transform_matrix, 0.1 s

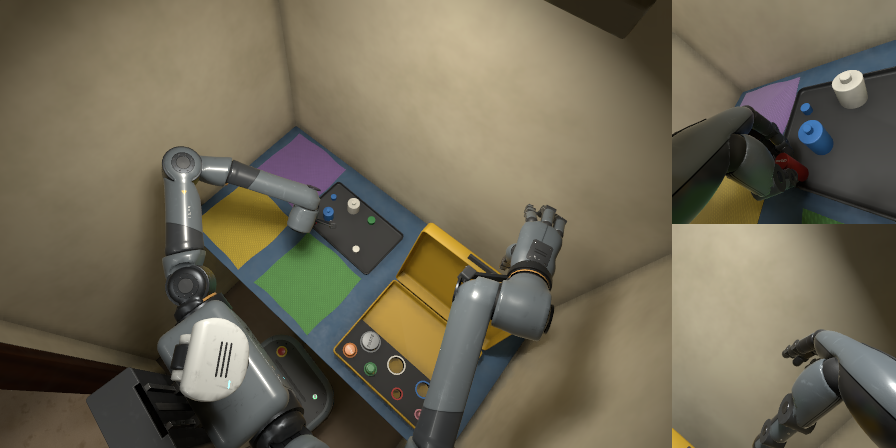R 648 -205 565, 44 16 -88, 83 29 47, 96, tips 17 -13 122, 29 106 123, 6 107 125, -18 107 121. L 505 300 54, 0 0 -100, -66 -75 0, 13, tips 17 -32 123, 25 -63 124, 6 -60 125, -13 -40 62. Camera 189 -209 1261, 27 33 -91, 77 -63 0
right matrix: -0.329 0.834 0.443 0.648 0.944 0.287 0.162 -0.205 0.008 0.472 -0.882 0.565; gripper: 0.096; thumb: 0.017 -0.013 0.122; index: 0.029 0.106 0.123; middle: 0.006 0.107 0.125; ring: -0.018 0.107 0.121
left matrix: 0.747 -0.664 -0.001 0.505 -0.664 -0.747 0.004 0.300 -0.003 -0.002 -1.000 0.054; gripper: 0.013; thumb: 0.017 -0.032 0.123; index: 0.025 -0.063 0.124; middle: 0.006 -0.060 0.125; ring: -0.013 -0.040 0.062

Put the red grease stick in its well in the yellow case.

right index: 0.029 0.106 0.124
left matrix: 0.747 -0.665 -0.001 0.505 -0.665 -0.747 0.004 0.300 -0.004 -0.002 -1.000 0.054; gripper: 0.000; thumb: 0.018 -0.048 0.119; index: 0.024 -0.054 0.122; middle: 0.006 -0.052 0.121; ring: -0.013 -0.040 0.059
